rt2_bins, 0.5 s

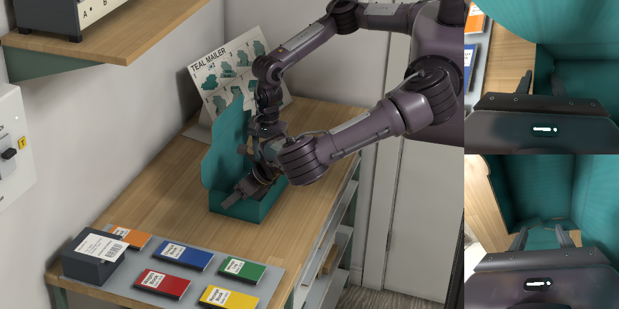R 520 -115 77, 0 1 -100, 99 -11 0, 58. L 566 100 48, 66 7 -75, -12 -97 -19, 39. Base. Camera 46 1624 1199, 27 -81 -53, -95 -31 -1

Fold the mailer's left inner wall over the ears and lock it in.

0 128 128 128 128 128 128 122 128 130 120 133 128 129 205 128 128 128
